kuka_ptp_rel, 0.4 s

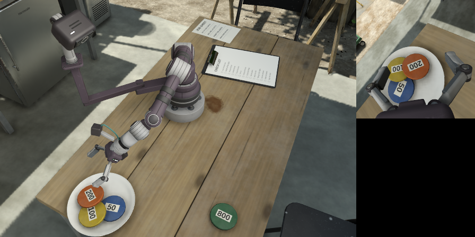R joints 18 62 -30 74 19 16 -128, 268 -354 122, 5 -80 -59, -100 -4 -3, 92. Camera 743 -243 829, -63 19 -76, 30 96 -1

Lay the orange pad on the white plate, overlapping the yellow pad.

PTP_REL {A1 -0.18, A2 -0.35, A3 0.03, A4 0.36, A5 0.17, A6 0.10, A7 -0.26}
